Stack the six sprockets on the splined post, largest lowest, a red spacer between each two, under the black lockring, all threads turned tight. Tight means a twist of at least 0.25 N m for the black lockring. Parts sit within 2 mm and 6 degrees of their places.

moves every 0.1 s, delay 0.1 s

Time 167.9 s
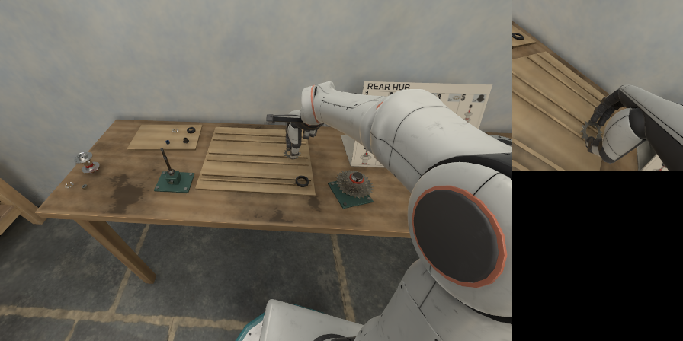C547 R536631399500600501502499600035t522538676i534592677m509596678r485561580l469560572e547536267

R540488470500491500500
R541490470499490500500
R541490470499490500500
R540490470499490500500
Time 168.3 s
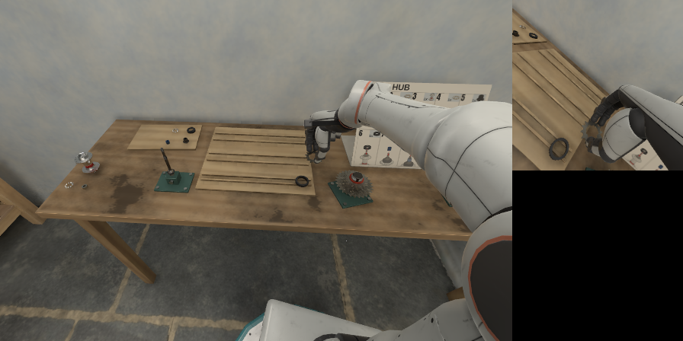C547 R553625386500600502487498599035t522538676i534592677m509596678r485561580l469560572e549534255

R540490470499491500500
R541491470498492500500
R538493472498493500500
R531498477498495500500
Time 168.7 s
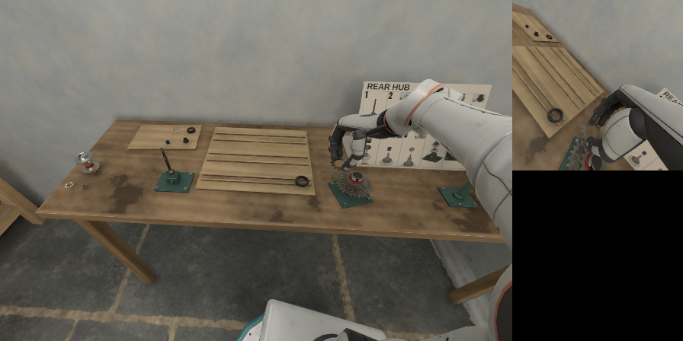C547 R571621374500600502474498597034t522538676i534592677m509596678r485561580l469560572e548534248

R524503482498497500500
R514507490
R506509495
R501507498
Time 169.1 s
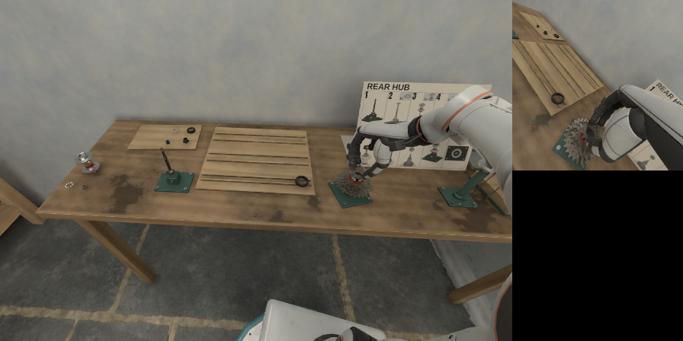C547 R581621367499600502469498595034t522538676i534592677m509596678r485561580l469560572e548534248

hold
hold
R501500500
hold
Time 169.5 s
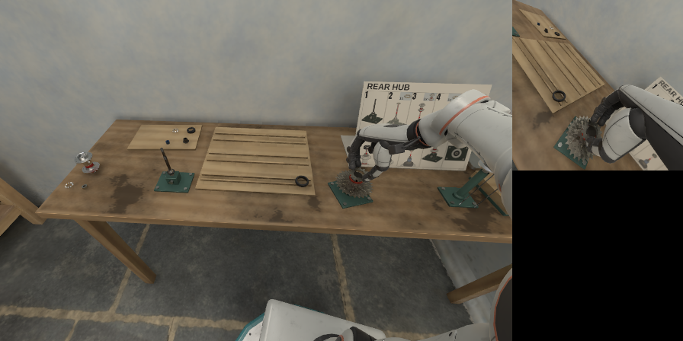C547 R581623366499600501469499595034t522538676i534592677m509596678r485561580l469560572e548534249

hold
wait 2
R499500499
R499500500
hold
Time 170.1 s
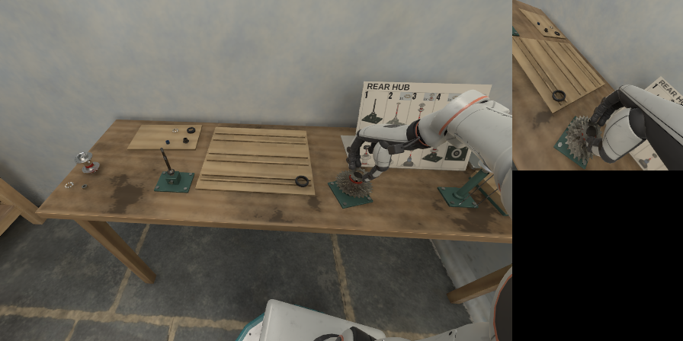C547 R581623366500600500469499595034t522538676i534592677m509596678r485561580l469560572e548534249

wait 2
R500500500
R501501502
R501502503
R501503503
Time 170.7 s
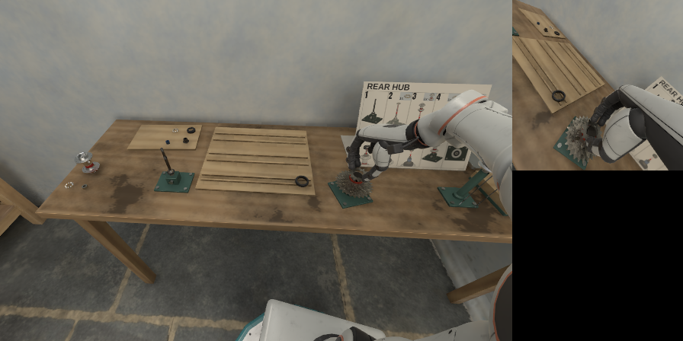C547 R581624367500600500469499595034t522538676i534592677m509596678r485561580l469560572e549534250

R501503502
R500503502
R500504501
R500505500
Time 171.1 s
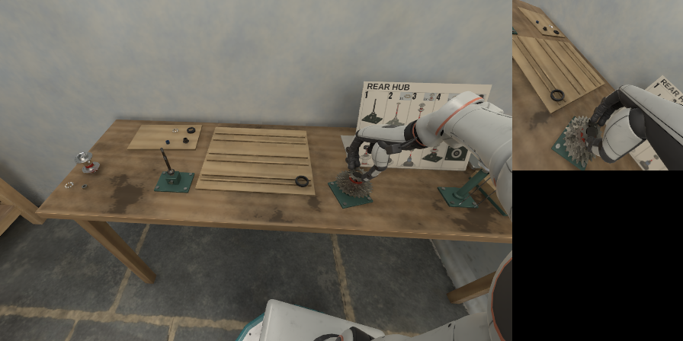C547 R582625368499600500469500595034t522538676i534592677m509596678r485561580l469560572e549534251

R500505499
R500505499
R500505500
R500504500
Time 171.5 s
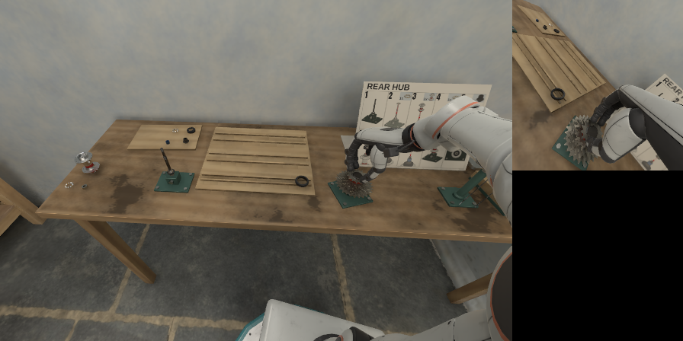C547 R582628368500600500469500595034t521538676i534592677m509596677r485561580l469560572e550534252

R500503500501499500500
hold
hold
hold
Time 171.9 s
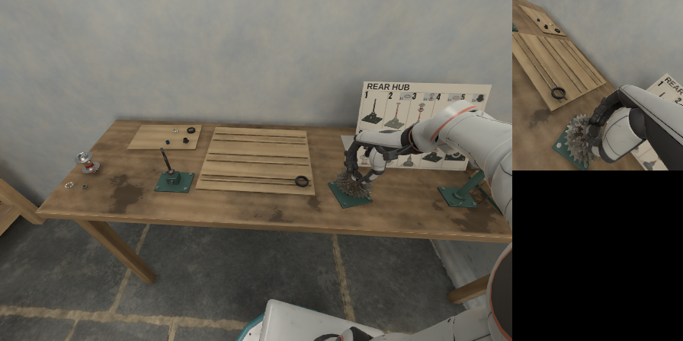C547 R582629368499600501468499595034t522538676i534591677m509595677r485561580l469560572e550534252

Ri499493498m499492497
Rt501510497i499499499m500497498r500499502l501499502
Rt500498500i500508501m500505500r500497509l501497507
Rt500491501i500512501m500509501r500497512
Rt500490501i501513501m500509501r500498509
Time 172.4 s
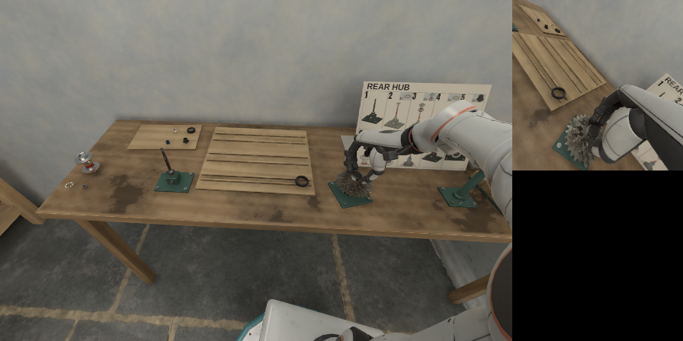C547 R582629368499600501468499595039t521537676i533596678m509598677r486559586l469557577e550534252

R500500499t500490500i500506500m500505500r500498505l500500502
Rt500494500m500501500r500500502l500500502
Rt500496500r500500502l501500502
R500497499t500501500l501500502
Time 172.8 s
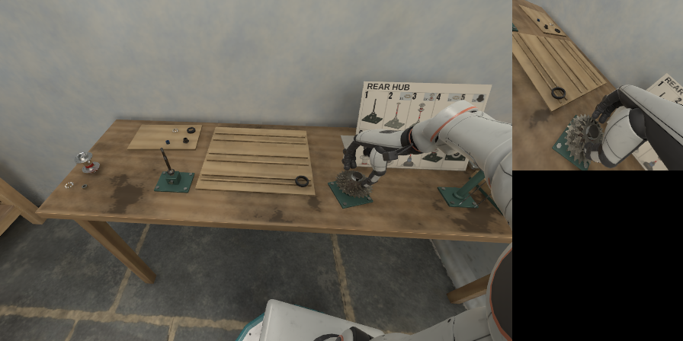C547 R582629368499600501468499595057t521526676i533605678m509605678r486557593l469557581e550534252

R500490499t500503500l501500502
R501483500l500500502
R501482500l500499502
R500486499
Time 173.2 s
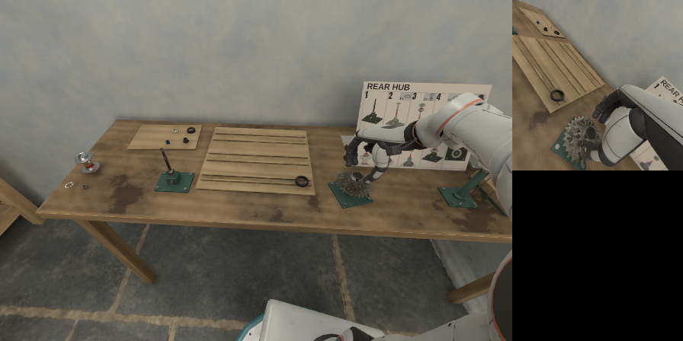C547 R582624369500600501468499595055t521528676i533605678m509605678r486557594l469556583e549534251

R500492499l501499501
hold
hold
hold
Rt500498501i500503501m500498499
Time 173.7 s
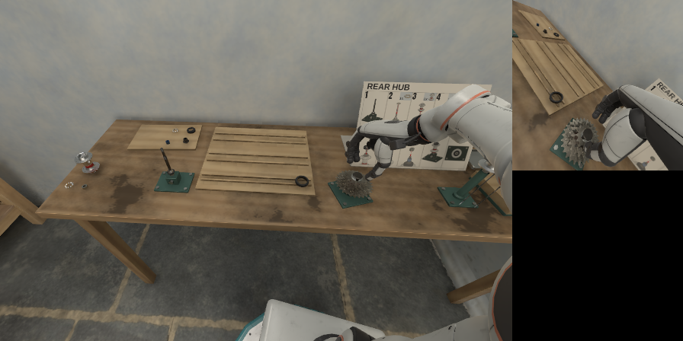C547 R582622368499600501468499595055t521528676i533605678m509605678r486557594l470555585e549534250

Rt499487502i497516503m499480488
Rt500473502i494529502m498461462
Rt500466499i493536497m499463446
Rt501472497i492526495m501483451
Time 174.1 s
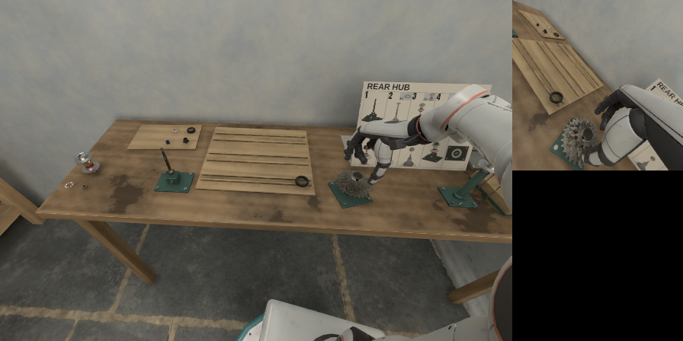C547 R582622368499600501468499595071t521508679i529629681m507571650r486557594l470555585e549534250

Rt500483496m501496474
Ri496504499m501498489
Rt500497499m500499492
hold
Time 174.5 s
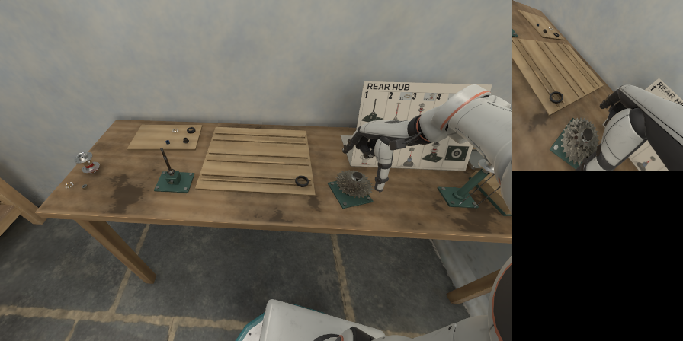C547 R582622368499600501468499595098t521486675i522649676m508561612r486557594l470555585e549534250

hold
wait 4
R497496500500501500500t500507502i500498501
R493494501500502500500t500513502i500493502
R486496502500503500500t500516501i500489501
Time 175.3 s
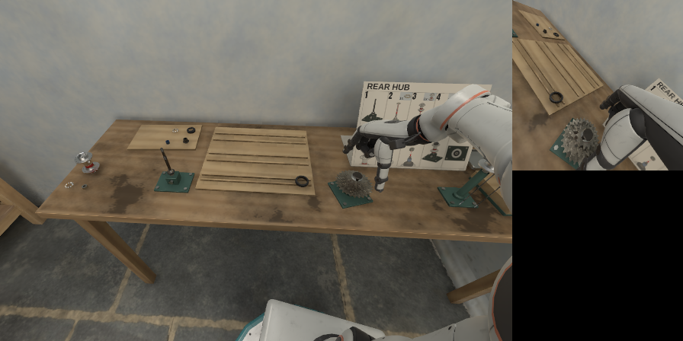C547 R581621368499600501469499595097t521486675i521647677m508561606r486557594l470555585e549534250

R480501503500504500500t500511500i500488501
R474505504500506500500t500509499i500490499
R469507505500507500500t500511500i500489500
R466508505500509500500t500513500i500489500
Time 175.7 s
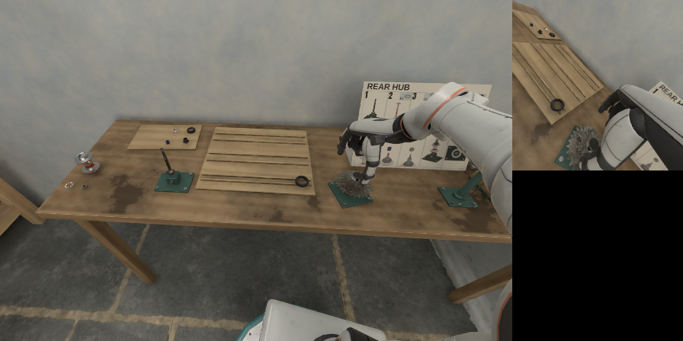C547 R573622370499600500475499597072t522503677i522632678m508561606r486557594l470555585e547534247

R465510505500510500500t500512500i500488500
R464510506501511500500t500508500i500489500
R464511506501511500500t500502500i500497500m500500499r500500499
R466512505500509500500t500499500i500499500m501500500
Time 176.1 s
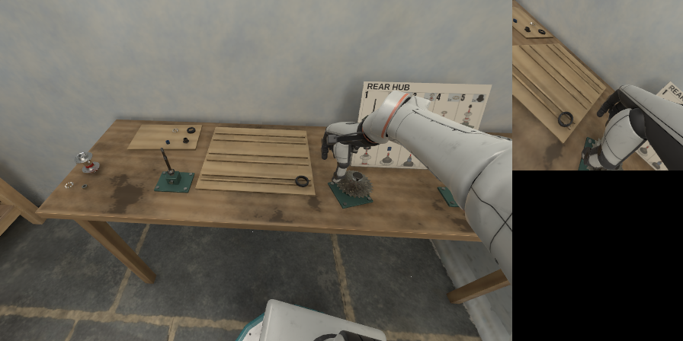C547 R558626373500600500490500600050t522518677i522616678m508561606r486557594l470555585e547534243

R469513505500508500500t499500500i500498500
R475515504501507501500t500506500i500491500m500500498r500500498l500500498
R483515503501505501500t500501500i500499500m500501500r500501500l501500500
R490514501t500507499i500494499m500500499r500500499l500500499
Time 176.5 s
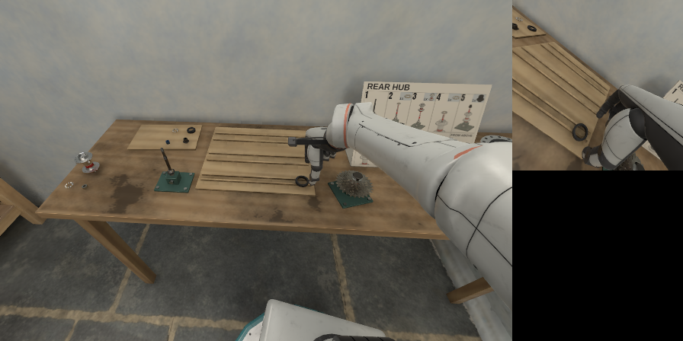C547 R544632375500600500503500600046t521519677i522612678m509561605r486557593l470555584e548534244

R496512500500501501500t500499500i500503500m500500501r500500501l500500501
R499508500l500500501
R500505500
R501502499
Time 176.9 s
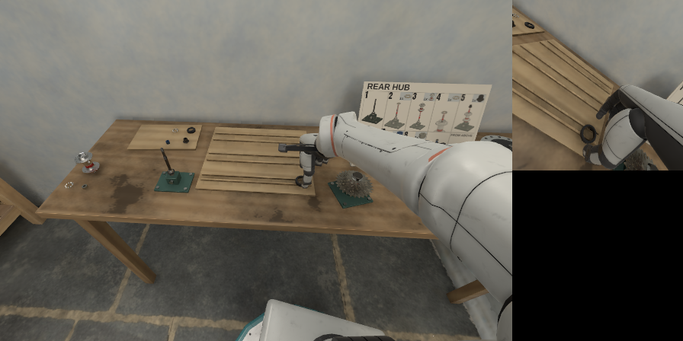C547 R542638375500600500505500600044t521521677i521612678m509562605r486557594l469555584e548534247

hold
hold
hold
R500507499t500504500i500497500
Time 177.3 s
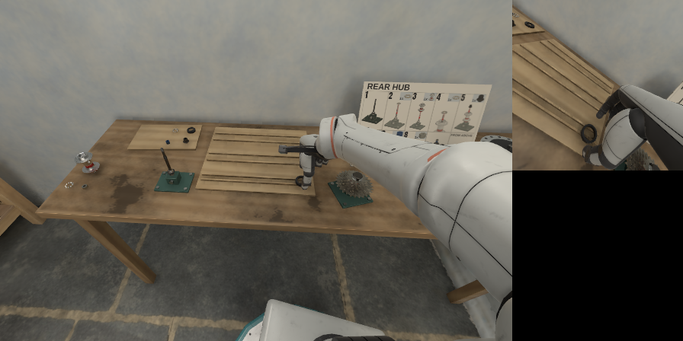C547 R542638375499600500505500600046t522520677i521613678m509562605r486557594l469555585e548534247

R500514499t500506500i500495500
R501516499t500506500i500495500
R501511499t500505500i500495500
R500506499t500504500i500494500
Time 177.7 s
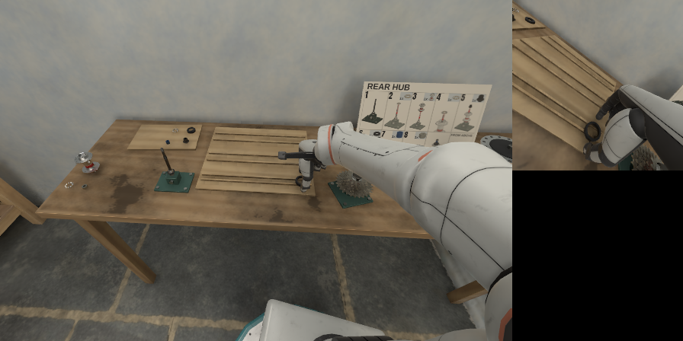C547 R542644375499600500505500600038t522526677i522608678m509562605r486557594l469555585e548534249

R500502499t500504500i500494500
Rt500504500i500494500
Rt500505500i500494500
Rt500505500i500494500
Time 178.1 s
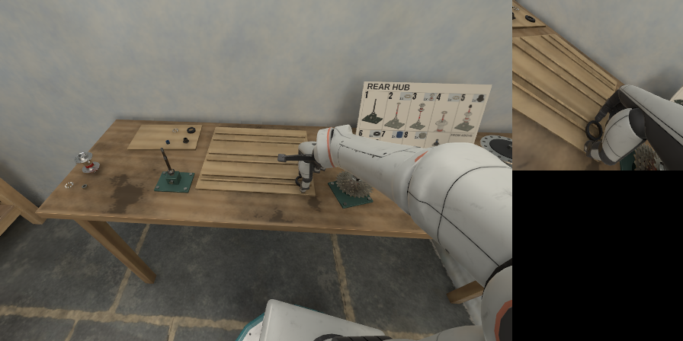C547 R542645375499600500505500600029t521531677i522601678m509562605r486557594l469555585e548534250

Rt500505500i500494500
Rt500502499i500496499
Rt501508498i501491498m500500497r500500497l501500498
Rt501513497i501486496m500499495r500500496l501501496
Rt501516497i501486497r500500496
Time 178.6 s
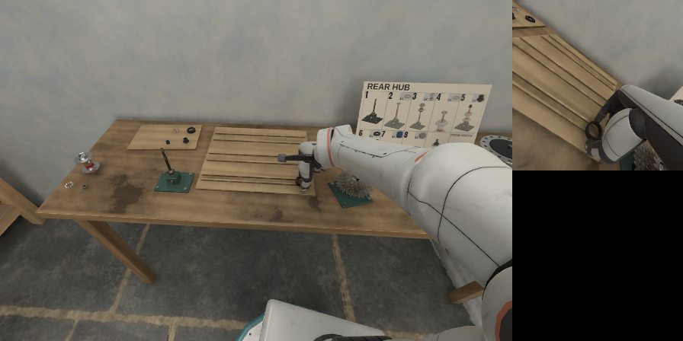C547 R542645375499600500505500600025t521533676i522597678m509562603r486557592l470555583e548534250

Ri502485497m500500495r500500496l501501496
Rm500500495r500500496l501501497
R501498499m500500496r500501496l501501497
R501492499i501485496m500500496r500501496l500501497
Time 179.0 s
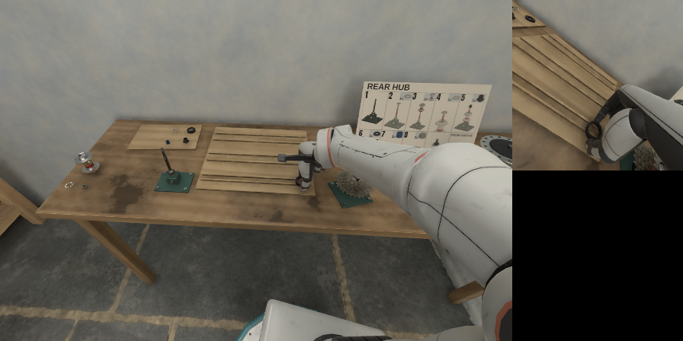C547 R542645375499600500505500600024t522534676i522597678m509561597r486557587l470557578e548534250

R502484499m500500496r500501496l500501497
R506475498m500500496r500501496l500501497
R514470497m500501497r499501496l500501497
R526470494
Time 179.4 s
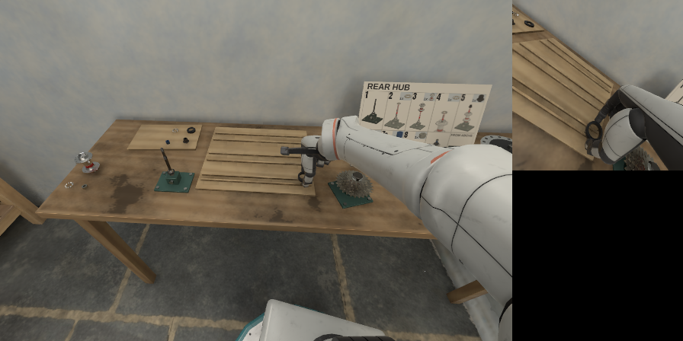C547 R543637374499600500505500600024t522534677i521596678m509561592r486558582l470558574e548534246

R536474490m500502498r499502498l500501498
R543478488
R546482488
R546485488
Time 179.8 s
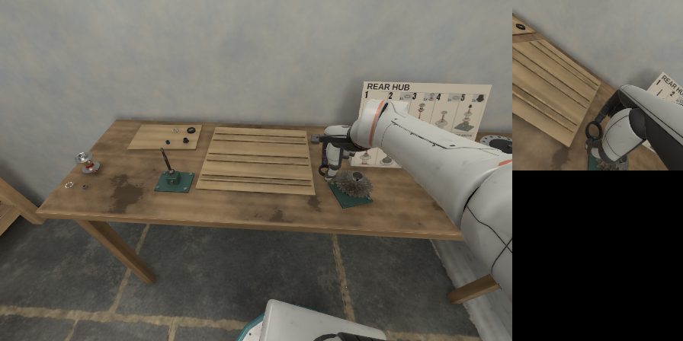C547 R560626371499600501505499600025t522534677i521596678m509563589r485560580l469560572e547535239

R544487488
R537493490
R528499493
R517505496
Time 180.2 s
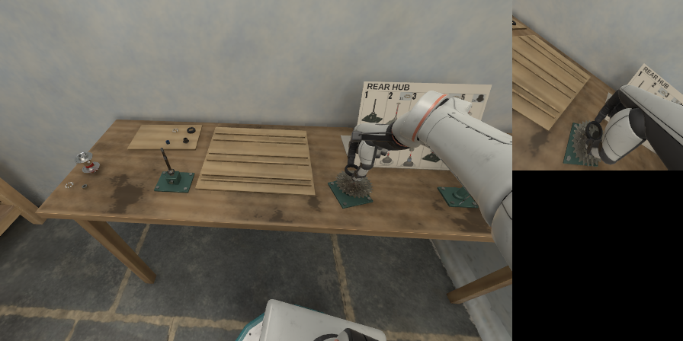C546 R577622366499600501505499600025t522534677i521596678m509563589r485560580l469560572e544535239

R507507498
R502506499
hold
R500501499500500499500
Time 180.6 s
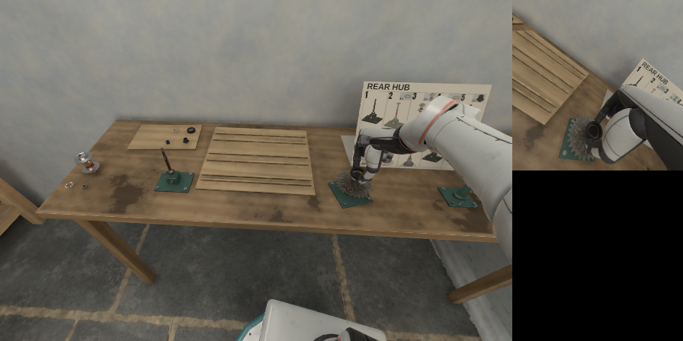C547 R580624366499600500505500600025t522534677i521596678m509563589r485560580l469560572e545535240

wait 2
R500499500
hold
R501500501
R502502502t500516497r500502499
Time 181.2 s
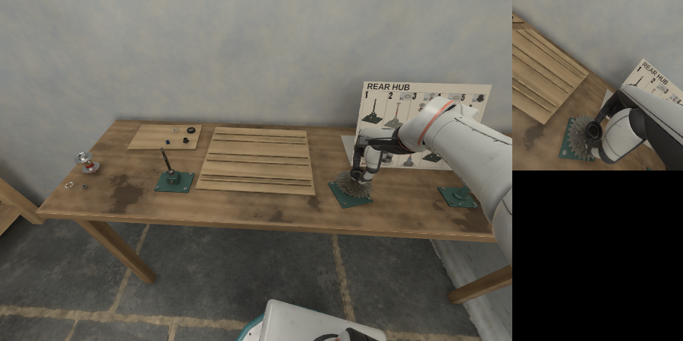C547 R580624366500600500505500600025t522534677i521596678m509563589r485560580l469560572e545535240

R503502503
R503502503
R503502503
R502503502
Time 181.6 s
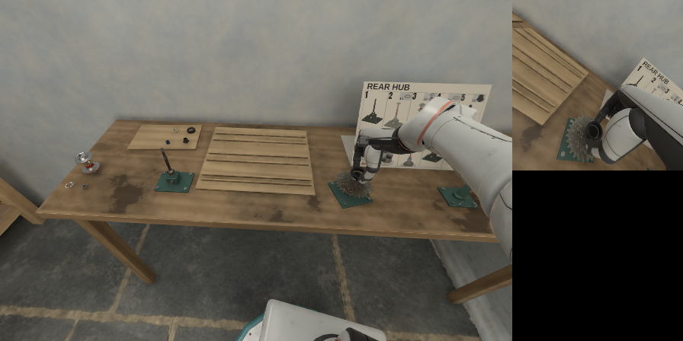C547 R581625367500600500505500600025t521534677i521596678m509563589r486561579l469560572e545535242

R501503501
R501504500
R501505500
R500504500
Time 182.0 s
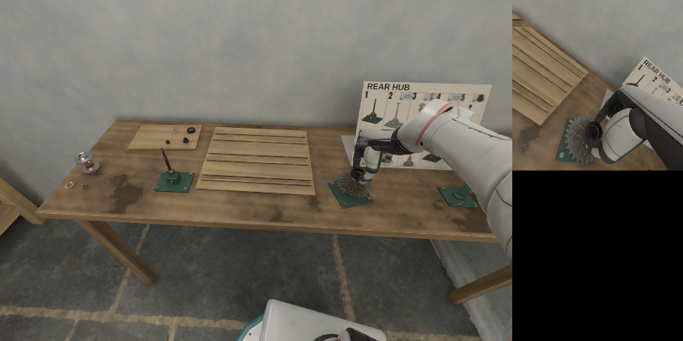C547 R581627368500600500505500600025t521534677i521596678m509563589r486561579l469560572e546534243

R500502499
hold
hold
hold
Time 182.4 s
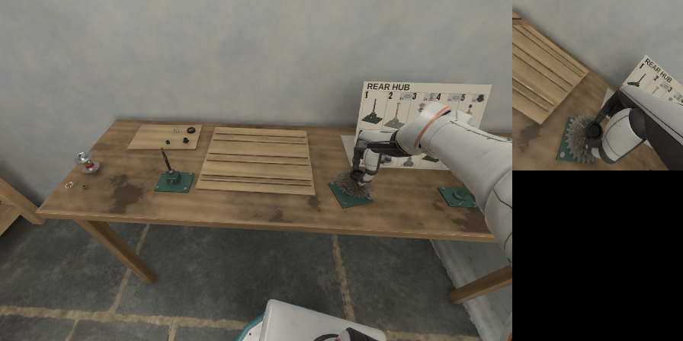C547 R582628368500600500505500600025t521534677i521596678m509563589r486561579l469560572e546534244

Rt500508499i501493499
Rt499500500i500499500
Rt500499500i500501500
Rt500499500i500501500
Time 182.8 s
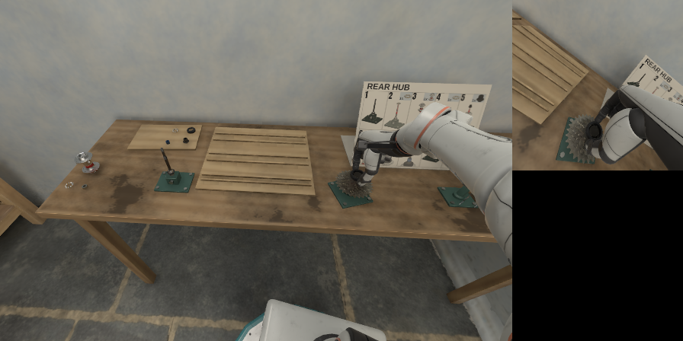C547 R582628368500600500505500600025t521533677i521597678m509563589r486561579l469560572e546534244

Rt500498500i500502500
Rt500497500i500502500
Rt500492500i500509500m500499506r500498505l501498505
Rt501495500m500498510l500498504
Rm500498510r500497509l501497508
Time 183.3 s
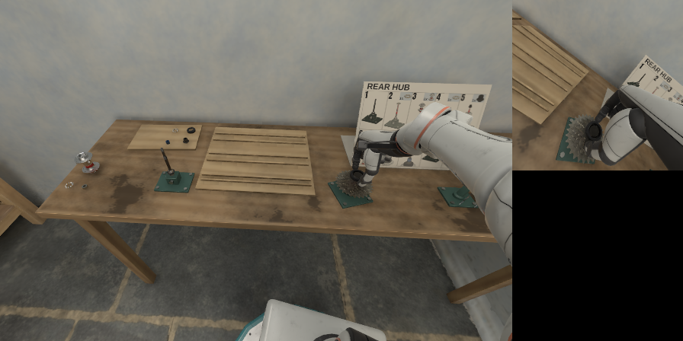C547 R582628368500600500505500600033t520528677i521602678m509563591r486561580l469559573e546534244

Rm500500508r500499506l500499505
Rm500501506r500500505l500500504
Rr500500503l501500502
R500498497r500500503l501500502
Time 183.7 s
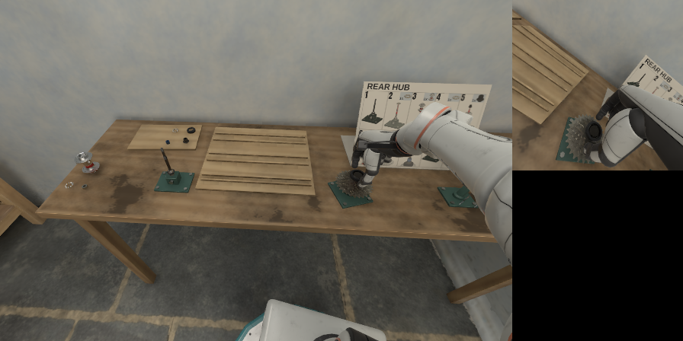C547 R582628368500600500505500600038t521525677i521608678m509562603r486559589l469557581e546534244

R500495492l501500502
R505495487r500499502l500500502
R515497483l500499502
R517499480m500500501r500499501
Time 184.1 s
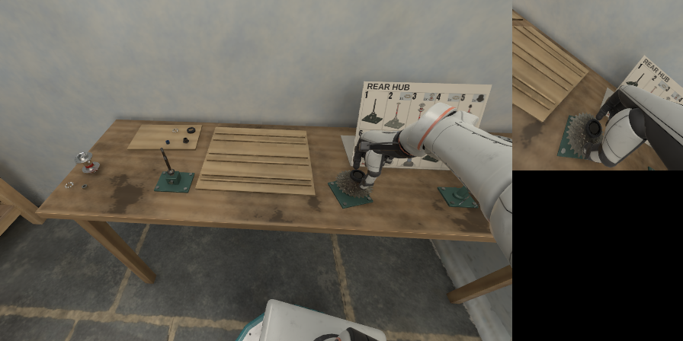C547 R582627365500600500505500600039t522525677i521608678m509562605r486558592l469557583e545535241

R512500476i501495500l501499501
R501501474
R490502476i502493499
R480502483i502493499
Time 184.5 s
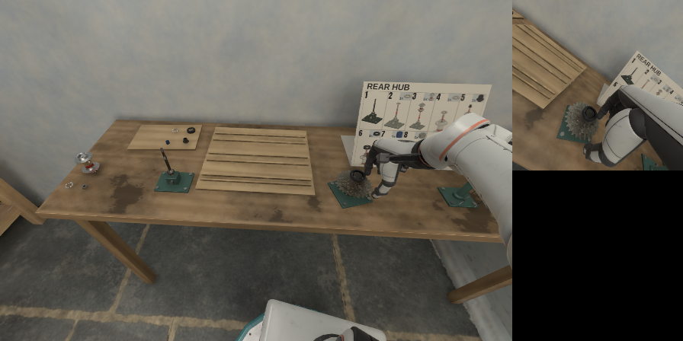C547 R587626355500600502505498600040t521525677i520611678m509562605r486557593l470555585e540536236

R471502492
R472501505
R477501516
R488501522i501503501
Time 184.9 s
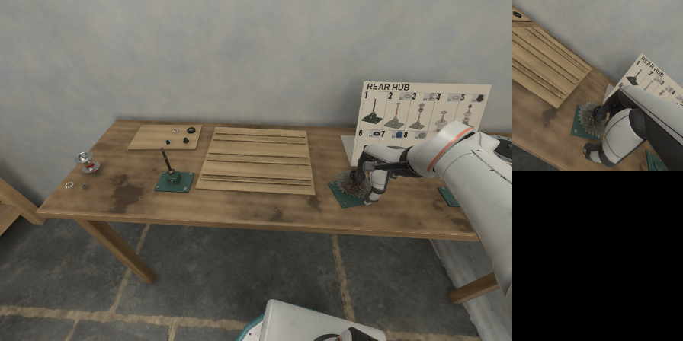C546 R579627351500600501506499600036t521525677i522603677m509562605r486557593l470555585e538537228

R499501526i500506501
R511501524i499510502
R522501517i498511502
R527501506i497508501
